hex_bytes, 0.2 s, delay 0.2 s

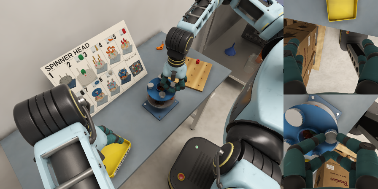R 96 578 426, -1 100 -8, 97 -1 -25, 16, tips 19 -16 130, 19 17 130, -19 4 125, -19 -4 126. L -127 423 109, 0 100 0, 57 0 82, 112, tips 19 66 131, 19 -66 131, -19 -66 131, -19 66 131. Base. Camera 739, -4 82 56, 100 5 0

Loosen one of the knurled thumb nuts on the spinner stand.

8068087FE7E180B7E0FBF800800800800800800800800800800800800800800800800800800000800800800800800800800800800800800800800800800
